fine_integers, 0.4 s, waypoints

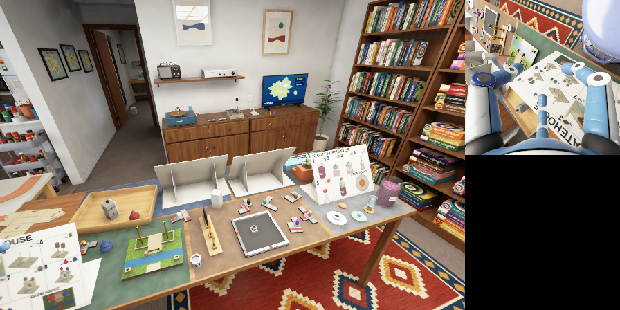R 332 14 313, 1 -63 -78, -1 78 -63, 71, tips 0 -44 147, 37 21 147, -38 22 146. Base. Camera -138 -578 801, 87 -17 -47, -20 -98 -2
33189,1410,31285,-243,29593,-10470,7088,0,-4351,14670,3742,2141,14653,-3779,2195,14645,0,0,0

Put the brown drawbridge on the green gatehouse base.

33182,1337,31283,-236,29598,-10465,7109,0,-4313,14660,3796,2164,14644,-3787,2193,14639,-569,5542,7
